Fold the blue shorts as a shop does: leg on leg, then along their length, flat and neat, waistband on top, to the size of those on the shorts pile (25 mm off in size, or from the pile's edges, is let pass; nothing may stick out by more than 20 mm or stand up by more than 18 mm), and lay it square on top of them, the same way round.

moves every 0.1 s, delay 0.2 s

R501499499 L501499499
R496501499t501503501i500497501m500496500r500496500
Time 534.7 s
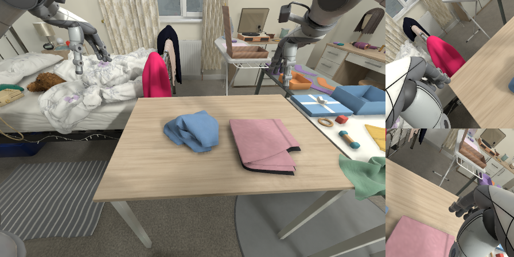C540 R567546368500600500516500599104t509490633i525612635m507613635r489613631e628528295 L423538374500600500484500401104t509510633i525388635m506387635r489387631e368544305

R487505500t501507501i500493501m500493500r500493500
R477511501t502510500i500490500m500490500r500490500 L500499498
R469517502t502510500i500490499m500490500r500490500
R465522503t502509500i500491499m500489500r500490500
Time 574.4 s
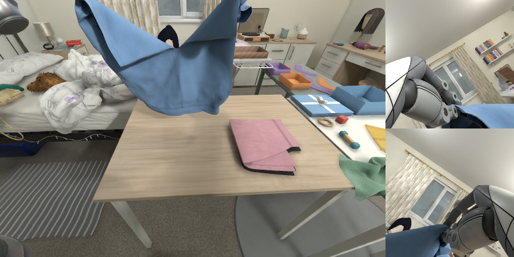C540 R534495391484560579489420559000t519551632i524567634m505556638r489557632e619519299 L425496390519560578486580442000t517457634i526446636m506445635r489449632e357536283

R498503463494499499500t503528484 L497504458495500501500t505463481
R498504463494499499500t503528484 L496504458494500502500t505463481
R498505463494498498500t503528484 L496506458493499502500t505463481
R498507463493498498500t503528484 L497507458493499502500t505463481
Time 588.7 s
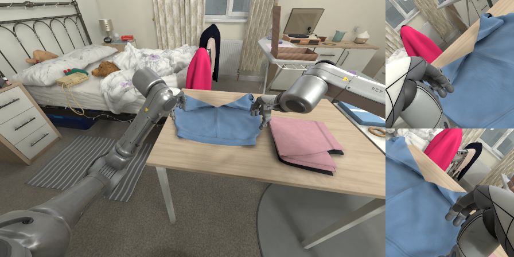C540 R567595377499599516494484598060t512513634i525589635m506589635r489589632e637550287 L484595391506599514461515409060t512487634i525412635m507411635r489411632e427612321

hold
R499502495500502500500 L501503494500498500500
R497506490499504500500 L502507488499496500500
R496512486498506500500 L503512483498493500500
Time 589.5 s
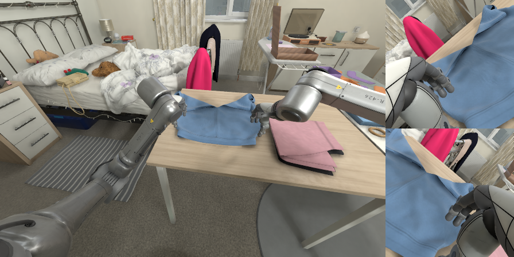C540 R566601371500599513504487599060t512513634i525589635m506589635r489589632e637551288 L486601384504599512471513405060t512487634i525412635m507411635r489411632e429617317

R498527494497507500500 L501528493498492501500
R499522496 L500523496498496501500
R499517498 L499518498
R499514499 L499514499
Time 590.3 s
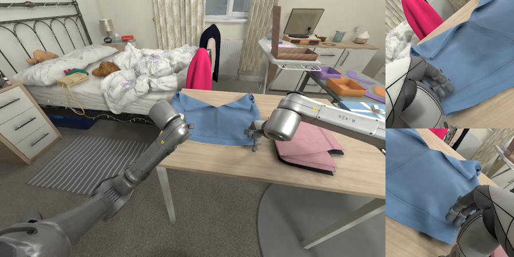C540 R565619367501600508515491598060t512513634i525589635m506589635r489589632e634560290 L486619380501600508484508402060t512487634i525412635m507411635r489411632e430627308

R499501499
hold
Lt500500499
Rt500502500i500498500m500499500r500498500 Lt500498500i500502500m500501501r500502500
Rt501505500i500495500m500496500r500495500 Lt501495500i500505500m500505500r500505500
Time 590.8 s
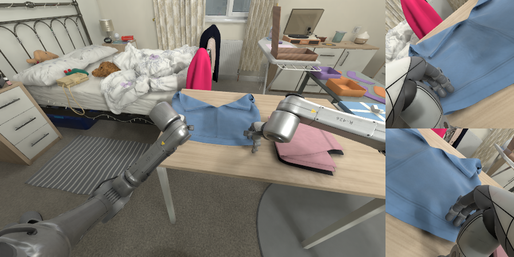C540 R565620368501600508516492598059t513513634i525589635m506589635r489589632e634561291 L486620380501600508484508402060t512487634i525412635m507411635r489411632e430627307

Ri500495500 L500502500m500505500
R499501500i500495500m500496500r500495500 L500502500i500505500m500505500r500505500
Rt501505500i500495500m500496500r500495500 Lt501495500i500505500m500505500r500505500
Ri500495500m500496500r500495500 Li500505500m500505500r500505500
Ri500495500m500496500r500494500 Li500505500m500505500r500506500
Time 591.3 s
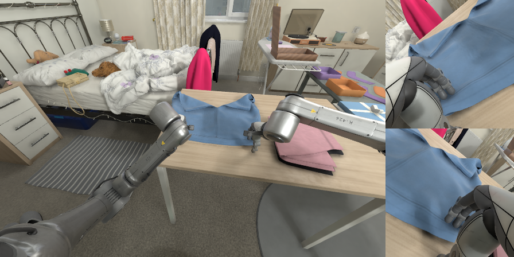C540 R565620368501600508516492598053t513515634i525584635m506586635r489585632e634561291 L487620380501600508484508402055t513486634i525416635m506415635r489416632e430627308

Rt501505500i500495500m500496500r500494500 Lt501495500i500505500m500505500r500506500
Ri500495500m500496500r500494500 Lt501494500i500505500m500505500r500506500
Rt501505500i500495500m500496500r500494500 Li500505500m500505500r500506500
Rt501505500i500495500m500496500r500494500 Lt501493500i500505500m500505500r500506500
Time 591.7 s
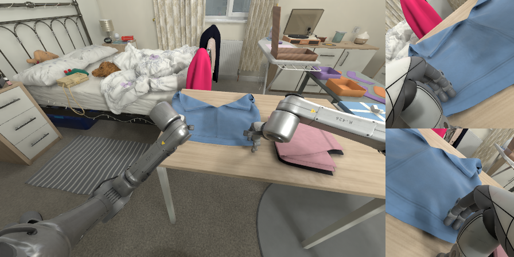C540 R565620368501600508516492598045t513517634i525577635m506581635r489577632e634561291 L487620380501600508484508402047t513486634i524423636m506422635r489424632e430627308

Rt501505500i500495500m500496500r500494500 Lt501493500i500506500m500505500r500506500
Rt501505500i500495500m500496500r500494500 Lt501493500i500506500m500506500r500506500
Rt501505500i500495500m500496500r500494500 Lt501492500i500506500m500506500r500506500
Rt501506500i500495500m500496500r500494500 Lt501492500i500506500m500506500r500506500
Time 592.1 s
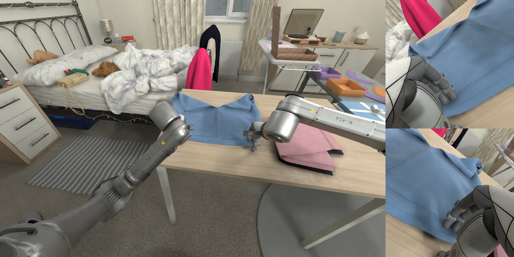C540 R565620368501600508516492598037t514520634i525571635m506576635r489569632e634561291 L487620380501600508484508402039t513484634i525429636m506428636r489431632e430627308

Rt501506500i500495500m500496500r500494500 Lt501492500i500506500m500506500r500506500
Rt501506500i500495500m500495500r500494500 Lt501491500i500506500m500506500r500506499
Rt501506500i500495500m500495500r500494500 Lt501491499i500507499m500506499r500506499
Rt501506500i500494500m500495500r500494499 Lt502491499i500507499m500507499r500506500
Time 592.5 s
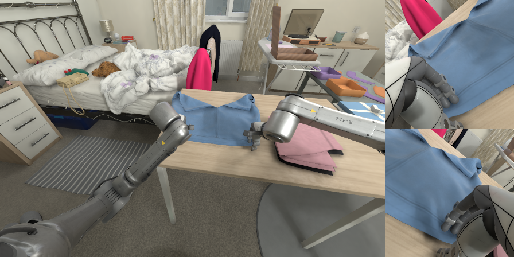C540 R565620368501600508516492598028t514524634i525565636m506571635r489562632e634561291 L487620380501600508484508402026t514478635i525437636m507435636r489439632e430627307

Rt501507500i500494500m500495500r500494499 Lt501492500i500506500m500506500
Rt501507500i500494500m500495500 Lt501494500i500505500m500505500r500504500
R500501499t501506500i500493499m500495500r500497500 Lt501493500i500505499m500506499
Rt501507500i500493499m500494500 Lt501492500m500507499
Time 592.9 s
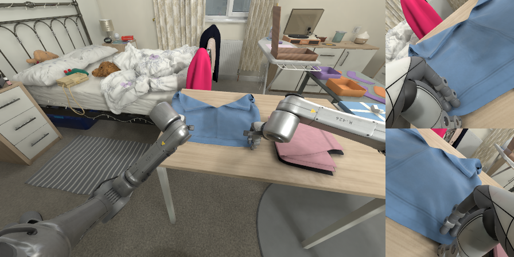C540 R565620368501600508516492598016t515530634i525559636m506566636r489554631e634561291 L487620380501600508484508402011t515470634i525444636m507441636r489446632e430627307

Rt501507499m500494499 Lt501492499m500501499
Rt501507499m500493499 Lt502490499
Rt501507500m500493499 Lt502490499
Rm500499499 Lt501495499m500502500
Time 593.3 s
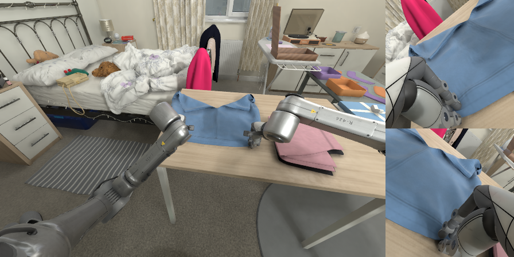C540 R565620368501600509516491598003t516536635i525551635m506561636r489551631e634561291 L487620380501600509484509402003t516466635i525448635m507445636r489448631e430627307

Rt501504499m500498499 Lt502482494i497509497m499507498
Rt502517494i498493497m500493497 Lt504469487i495516493m499511495
Rt504530487i495486493m499488495 Lt505460481i494520490m499513493
Rt505539481i494482491m499486494 Lt505461481
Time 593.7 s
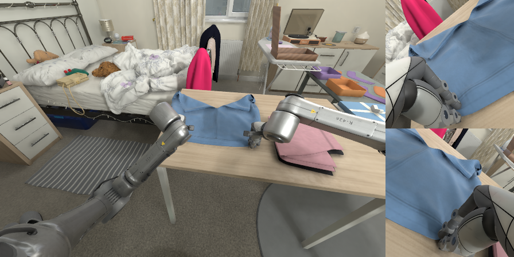C540 R565620368501600509516491598001t516539636i525551635m506560636r489551631e634561291 L487620380501600509484509402000t516463635i525449635m507444636r489448631e430627307

Rt505538481 Lt505461481
Rt505537481 Lt505461481
Rt505536482 Lt505461481
Rt505536482 Lt505461481m496511494
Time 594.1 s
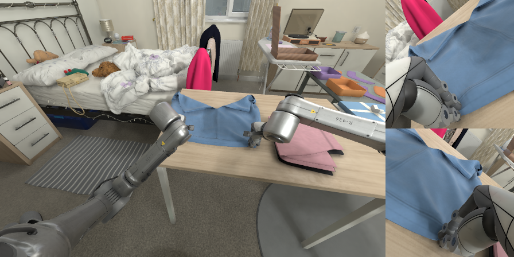C540 R565620368501600509516491598000t517542634i525550634m506555635r489551631e634561291 L487620380501600509484509402000t517461635i525449635m509447635r489448631e430627307

Rt505536482 Lt505461481
Rt505536481i494481490 Lt505461481
Rt505536481 L499503499t505461481
Rt505536481 Lt505461481
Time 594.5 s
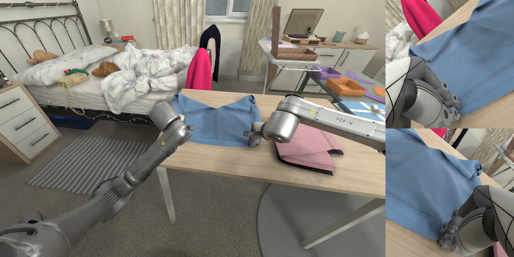C540 R565620368501600509516491598000t517542634i525550634m506555635r489551631e634561291 L487620380501600509484509402000t517461635i525449635m502449634r489450630e430627307

Rt505535482 Lt505461481
Rt504535482 Lt505461481
Rt504535482 Lt505461481
R500502499t505535482 Lt505461481
Rt505535482 Lt505461481
Rt505535482 Lt505461481
Rt505535482 Lt505461481
Rt505535482 Lt505461481
Rt505535482 Lt505461481
Rt505535482 Lt505461481
Rt505535482 Lt505461481
Rt505535482 L499504499t505461481
Rt505535482 Lt505461481
Rt505535482 Lt505462481
Rt505535482 Lt505462481m503509495
Rt505535482 Lt505462481
Rt505535482 Lt505462481
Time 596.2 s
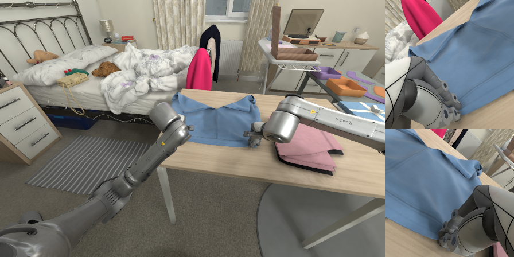C540 R565620368501600509516491598000t517543634i525551635m506556635r489551631e634561291 L487620380502600509484509402000t517461635i525449635m503448634r489450630e430627307

Rt505535482 Lt505462481
Rt504534483i494482490r500501500 L499503500t505462482i494519490
R499499499t502521491i498496498m500499498r499509502 L499500499t502476490i497508496m499499499r500491502
R499495499t498496498i501513501m500516500r499522502 L499497499t498503498i500485501m500484501r500477502
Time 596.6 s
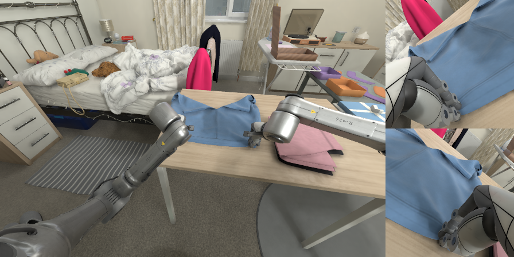C540 R565620368501600509516491598000t517543634i525551635m506556635r489551631e634561291 L487620380502600509484509402000t517461635i525449635m507448634r489449631e430627307

R500491500t495474500i501533502m500528500r500533501 L499493500t496521499i501472501m500471502r500467501
R500489500t495468501i499528500m500525500r501522499 L499489499t495528500i500472500m499476500r500479499
R500488499499500500500t496477501i498520499m500515500r501509498 L499488499500500500500t496521500i499479499m499485499r500491498
R499489500t499492500i499507499r500505499 L500489500499500500500t499508500i499491499m500492499r500496499
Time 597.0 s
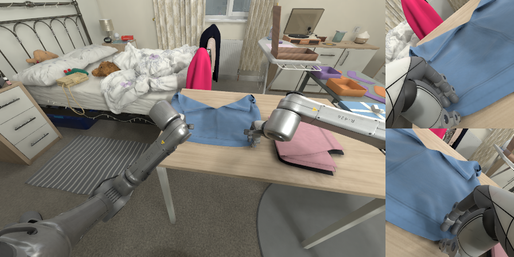C540 R565618367501600508516491598029t515530634i526573637m506577635r488579633e634560290 L486618380501600508484508402027t515471634i526428636m507426636r489421633e430627307

R500491501498500500500 L500491501498500500500
R499493501497500500500r500503500 L500493501497500501500r500497500
R500495501 L500495501t500499500
R500496500498500501500 L500496501498500500500
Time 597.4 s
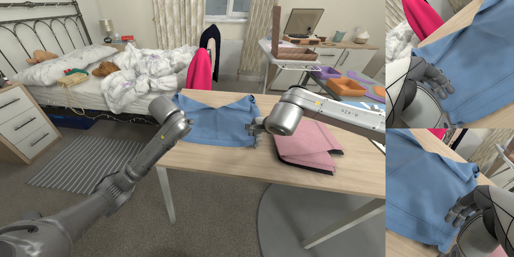C540 R565614368501600506516494599054t513515634i525586636m506586635r489586632e634558291 L487614380501600506484506401054t513485634i524415635m507415635r489415632e432625310

R500497500
hold
L499499499
hold
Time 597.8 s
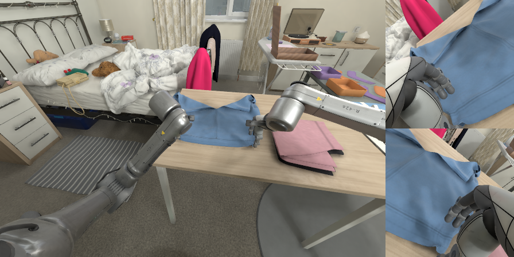C540 R565613368500600504516497599054t513515634i525586636m506586635r489586632e633557291 L487613380501600504484504401053t513484634i524415635m507415635r489414632e433623312

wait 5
R498499499 L499500499
hold
hold
hold
R501506503 L498505502
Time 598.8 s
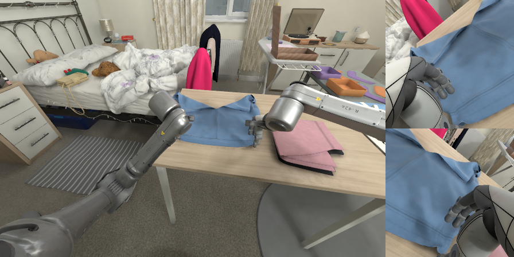C540 R565613368500600504516496599054t513515634i525586636m506586635r489586632e633557292 L486613380501600504484504401053t513484634i524415635m507415635r489414632e433623312

R502512507 L498512505
R501515505 L498515504
R500513502 L499514501
R499510499 L499510499
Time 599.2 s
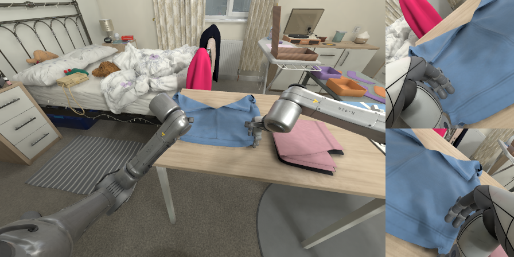C540 R566616370500600503516497599054t513515634i525586636m506586635r489586632e633558292 L486617382501600503484504401053t513484634i524415635m507415635r489414632e432624311

R499507499 L500507499
hold
R500502499t500501500 L500502499
hold
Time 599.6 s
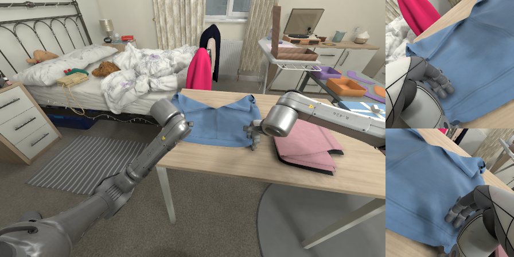C540 R565620370500600504516496599054t513515634i525586636m506586635r489586632e632561292 L486620382501600504484504401053t513484634i524415635m507415635r489414632e431626309

hold
Rt501504500i500496499m500497500r500496500 Lt500497500i500503500m500503500r500504500
Rt501505500i500495499m500495500r500495500 L500503500t501495500i500504500m500504500r500505500
Ri500495500r500495500 Li500505500m500504500r500505500
R500502500i500496500m500496500r500494500 Li500504500m500504500r500506500
Rt501505500i500496500m500496500r500494500 Li500504500m500504500r500506500
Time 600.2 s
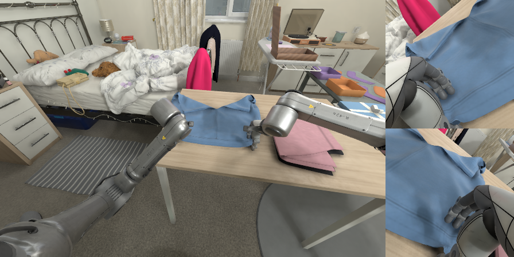C540 R566620371500600503516497599051t513516634i525583635m506583635r489583632e632561293 L486620382501600503484503401051t513484634i524417635m507417635r489417632e431626309

Ri500495500m500496500r500494500 Li500504500m500504500r500506500
Rm500495500r500494500 Li500504500m500504500r500506500
Rt501506500i500496500m500495500r500494500 Li500504500m500504500r500506500
Ri500495500m500495500r500494500 Lt501494500i500504500m500504500r500506499
